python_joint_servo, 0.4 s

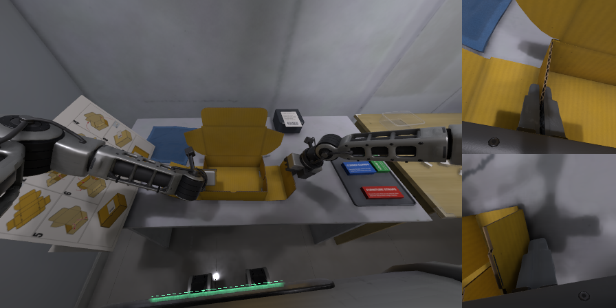R joints 81 59 -120 101 -98 35 -131, 417 -253 23, 17 28 -94, -7 -95 -30, 0. L joints 77 22 -125 108 16 -67 114, 450 66 41, 67 -7 -74, -10 -99 0, 2. Torso joints 444. Base. Head -5 50. Camera 116 -7 544, 64 -6 -77, -9 -100 0
right.servo_j([1.409, 1.033, -2.095, 1.766, -1.714, 0.618, -2.286])
right.gripper.move(0.000)
left.servo_j([1.346, 0.389, -2.174, 1.877, 0.283, -1.176, 1.983])
left.gripper.move(0.002)
torso.move(0.444)
base.move(0.000, 0.000, 0.000)
head.move(-0.092, 0.880)

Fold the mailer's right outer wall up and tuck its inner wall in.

right.servo_j([1.485, 1.035, -2.055, 1.944, -1.936, 0.718, -2.010])
left.servo_j([1.328, 0.384, -2.183, 1.862, 0.263, -1.171, 1.995])
left.gripper.move(0.000)
head.move(-0.091, 0.878)
